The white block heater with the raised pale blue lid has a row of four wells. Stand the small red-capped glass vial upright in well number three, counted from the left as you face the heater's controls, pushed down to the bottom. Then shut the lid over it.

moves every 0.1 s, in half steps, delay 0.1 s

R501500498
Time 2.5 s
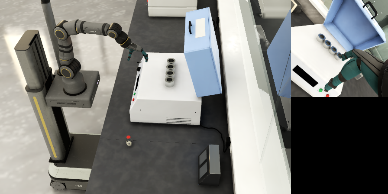C543 R473786646500600500599500490081t513490603i518589604m503590605e374750670

R499506487500502500500t500506501i500494501m500494500
R495514470500504500500t500511501i500489501m500488500
R490526442500508500500t500511501i500488501m500488500
R486536418500512500500t500512500i500489500m500488500
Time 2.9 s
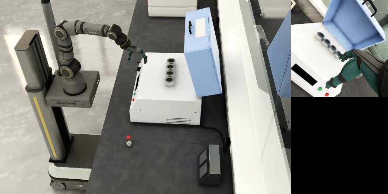C543 R473787642500600500599500488071t513497605i518580606m503581605e374750670

R483544398500516500500t500504500i500498500m500499500
R481550392500520500500t501515500i500491500m500496500
R481552390500524500500t500503500i500498500m500497500
R481554390500526500500t500509500i500495500m500495500
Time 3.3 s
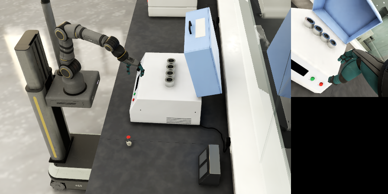C543 R469796624500600500597500477051t513509605i518571606m503575605e376750668

R481556392500528500500t499496500i500501500m500498500
R481558392498528499500
R480560394498528499500
R482562396499528502500
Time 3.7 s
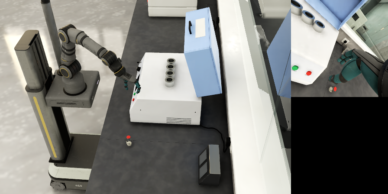C543 R465807603500600500591500460051t512508605i518571606m503572605e381751663

R481568398499526502500
R482572402500526500500
R483578407498524499500
R485582413498520499500
